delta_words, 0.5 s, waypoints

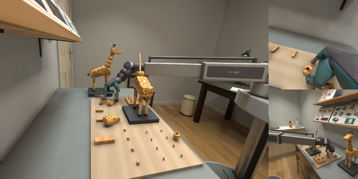R -118 296 775, 5 90 -42, -99 0 -11, 23, tips 15 18 122, 15 76 123, 6 36 87, -9 31 78, -18 32 70. Camera 354, 3 28 96, 100 -10 0

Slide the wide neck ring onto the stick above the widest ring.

R right 2 down 22 near 10 tipaway 0 open 1t500500501i500500500m500500500r500500499l500500501
